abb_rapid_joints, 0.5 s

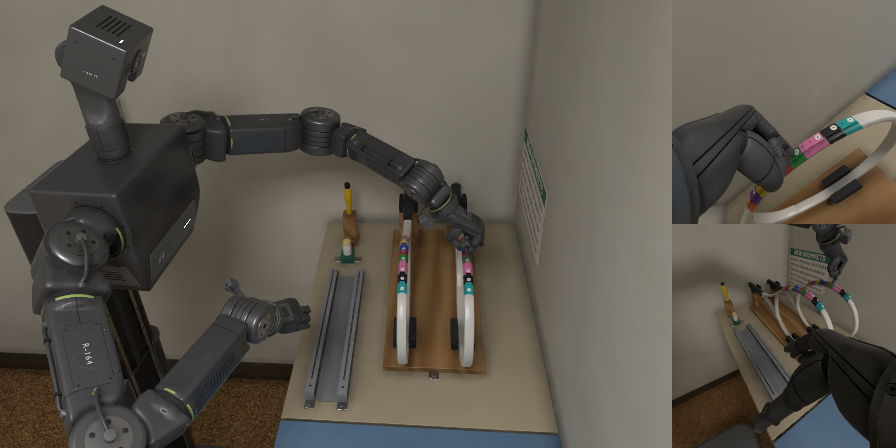R joints 52 55 -78 133 -112 43 -136, 314 -22 289, -44 41 -80, 74 67 -6, 81, tips 13 -10 103, 18 89 104, 3 90 105, -11 90 102, -24 88 86. L joints 77 40 -86 74 53 -56 50, 672 236 290, 1 0 -100, -100 -9 -1, 0, tips 17 -37 68, 14 -40 104, 5 -37 62, -9 -34 56, -18 -33 50. Torso joints 891. Base. Camera 683 -836 1097, -23 80 -56, 97 22 -8
T_ROB_R: MoveAbsJ [51.7,54.5,-78.0,133.2,-112.4,43.0,-135.5], vmax, fine, tool0;
T_ROB_R: g_MoveTo 80.6;
T_ROB_R: Set_thumb [12.6,-10.4,103.3];
T_ROB_R: Set_index [17.7,89.0,104.3];
T_ROB_R: Set_middle [3.3,89.6,105.3];
T_ROB_R: Set_ring [-10.5,89.9,102.2];
T_ROB_R: Set_little [-23.7,87.9,85.7];
T_ROB_L: MoveAbsJ [76.6,39.5,-85.6,74.3,53.2,-55.8,50.2], vmax, fine, tool0;
T_ROB_L: g_MoveTo 0.0;
T_ROB_L: Set_thumb [17.5,-36.9,67.8];
T_ROB_L: Set_index [14.5,-39.8,104.5];
T_ROB_L: Set_middle [5.4,-36.9,62.2];
T_ROB_L: Set_ring [-8.8,-33.8,55.6];
T_ROB_L: Set_little [-18.5,-32.8,49.9];
Set_torso [890.7];
Set_base [0.0,0.0,0.0];

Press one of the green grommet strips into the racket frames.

T_ROB_R: MoveAbsJ [51.9,54.3,-77.9,132.9,-111.9,43.2,-135.7], vmax, fine, tool0;
T_ROB_R: Set_thumb [12.5,-10.3,103.3];
T_ROB_R: Set_ring [-10.6,89.9,102.2];
T_ROB_L: MoveAbsJ [76.2,39.2,-85.8,73.7,53.5,-55.8,49.7], vmax, fine, tool0;
T_ROB_L: Set_thumb [17.4,-37.0,67.9];
T_ROB_L: Set_index [13.7,-42.5,105.4];
T_ROB_L: Set_middle [5.7,-36.9,62.8];
T_ROB_L: Set_ring [-8.8,-33.8,55.5];
T_ROB_L: Set_little [-18.4,-32.8,49.8];
Set_torso [889.5];
